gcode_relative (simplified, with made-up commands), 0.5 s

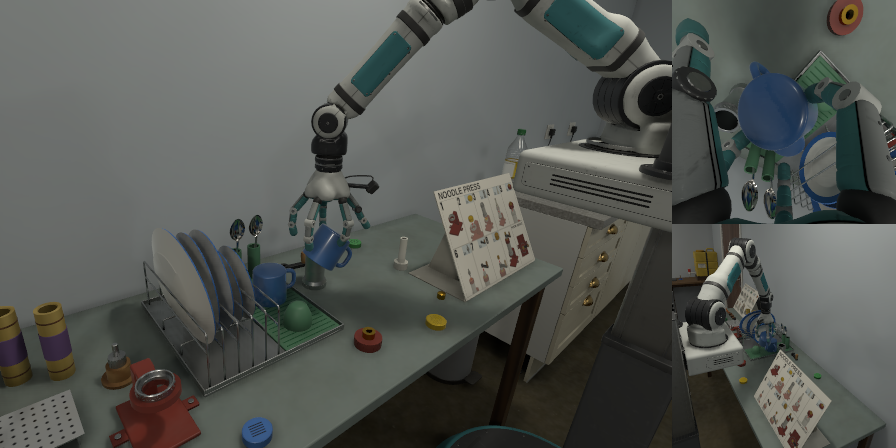R 477 400 199, -2 -1 -100, 24 97 -2, 156, tips 0 -106 139, 44 -13 148, 45 61 147, -44 61 147, -46 -14 148. Base. Camera -154 950 552, 69 -63 -37, -66 -75 6

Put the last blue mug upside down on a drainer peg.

G91 G1 X-26.9 Y43.3 Z-16.9 A0.5 B-0.9 C12.7 S156.0
